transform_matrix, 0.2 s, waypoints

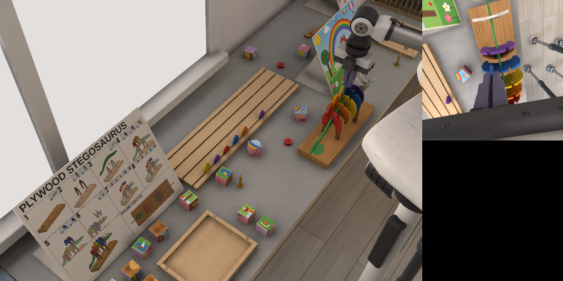R 575 -210 190, 0 1 -100, -96 -26 0, 3. Base. Camera -103 800 1232, 53 -38 -75, -59 -81 -1
matrix: 0.263 -0.965 0.000 0.575 -0.965 -0.263 0.005 -0.210 -0.005 -0.001 -1.000 0.190; gripper: 0.003
base: 0.000 0.000 0.000

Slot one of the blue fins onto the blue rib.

matrix: 0.264 -0.965 0.000 0.575 -0.965 -0.264 0.004 -0.210 -0.004 -0.001 -1.000 0.190; gripper: 0.018
